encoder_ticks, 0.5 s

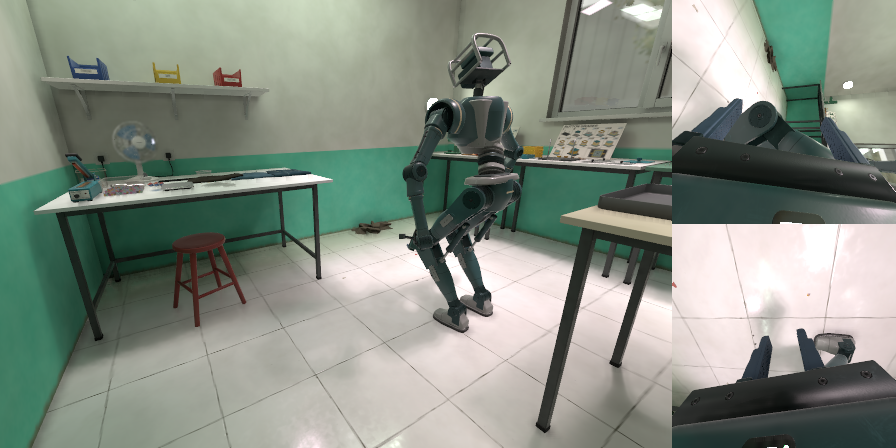R joints -1 58 -74 75 24 -16 -38, 155 -405 420, 13 5 -99, -98 -12 -13, 36. L joints -10 46 -103 46 64 95 57, 78 343 544, 80 -57 -18, -8 -41 91, 110. Torso joints 316. Base. Camera -875 1440 1039, 80 -53 -29, -56 -83 -2
2041,2707,1206,2906,2320,1872,1612,36,1936,2574,880,2576,2774,3133,2699,110,316,0,0,2048

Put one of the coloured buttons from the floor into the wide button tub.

1977,2645,1241,2896,2294,1780,1689,36,1936,2573,880,2574,2774,3134,2700,110,317,0,0,2048
